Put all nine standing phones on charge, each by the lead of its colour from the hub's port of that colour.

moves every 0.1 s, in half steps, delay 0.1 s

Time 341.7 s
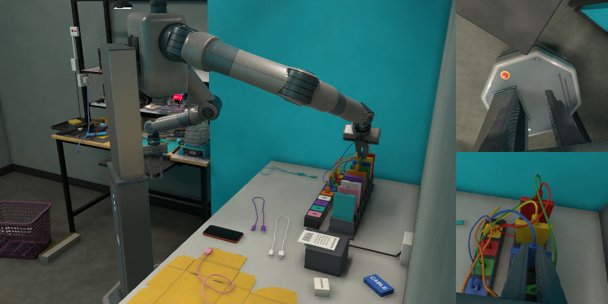C520 R638646648527578556590500456012e556559566 L411715749506597477597500526040e481618739

R496520501
R496524499
R494526499
R494526499
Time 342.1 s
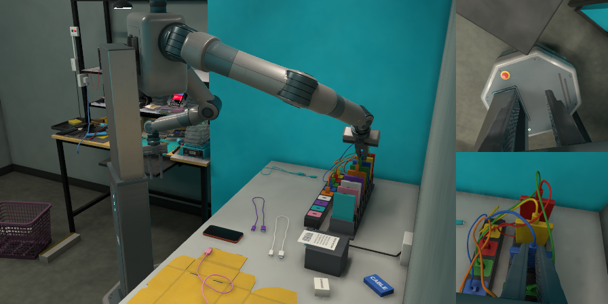C520 R639648648528577557590500456012e555560566 L411715749506597477597500526040e481618739

R494524499498500501500
R494524499
R494520499
hold
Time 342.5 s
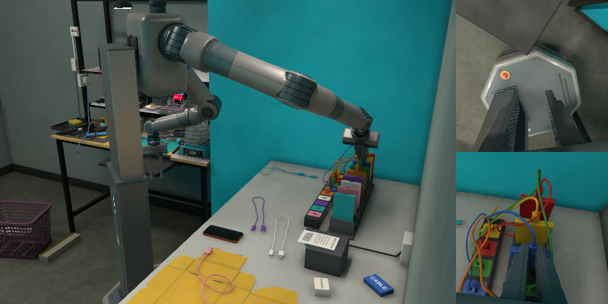C520 R638649648529577557590499456012e555562566 L411715749506597477597500526040e481618739

hold
R494508499
R494500499
R494498499
hold
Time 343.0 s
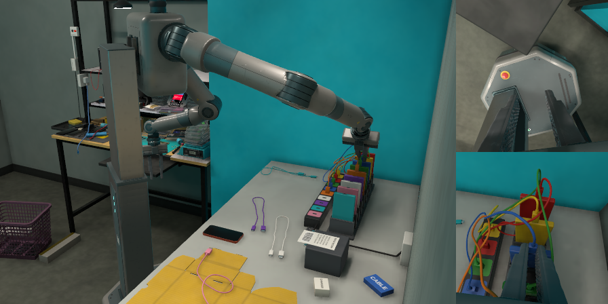C520 R638649648528577557590499456012e555561566 L411715749506597477597500526040e481618739

hold
hold
R494498501500500502513
hold
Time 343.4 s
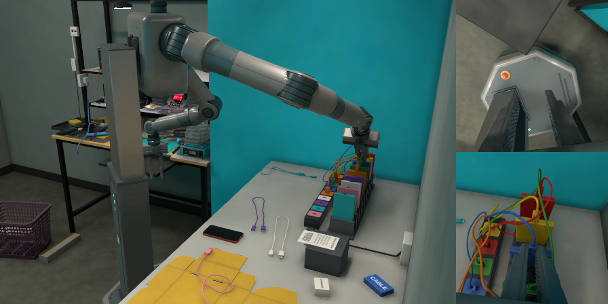C520 R638649647528578556590500456014e555561566 L411715749506597477597500526040e481618739

hold
hold
R495486495
R488468481
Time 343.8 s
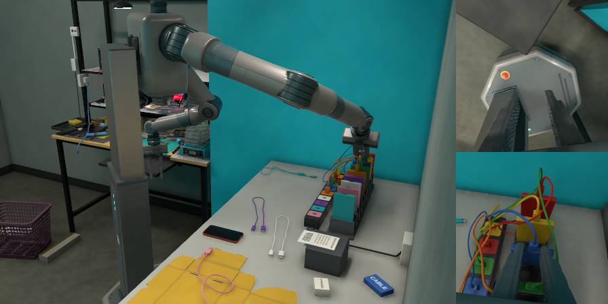C520 R638649647527578556590500456025e555561566 L411715749506597477597500526040e481618739

R475444457498498500500
R461420433498494500500
R441418410493484502500
R420434388486468505500e453446423
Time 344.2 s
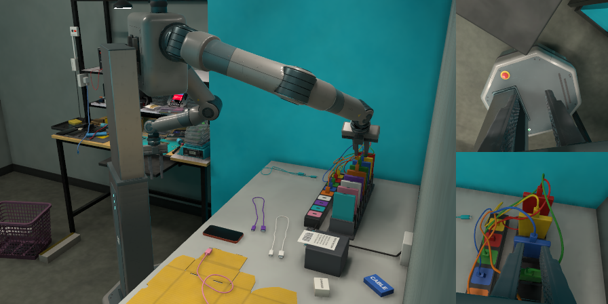C520 R634640639527579556590500457025e552556559 L411715749506597477597500526040e481618739

R402462376478454507500
R390488367469442509500
R385508363461440509500
R383520361453446507500
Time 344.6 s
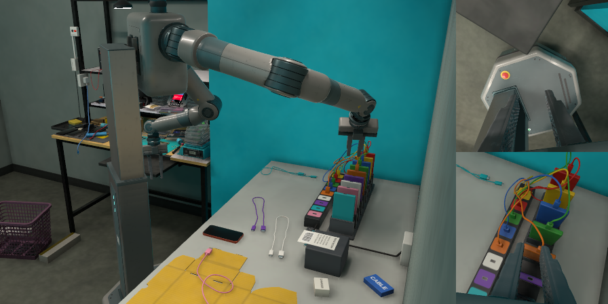C520 R618634618510587549598499482025e543548546 L411715749506597477597500526040e481618739

R381528361443460505500
R380532358432474502500
R377536362421488502500
R378542366416500500500
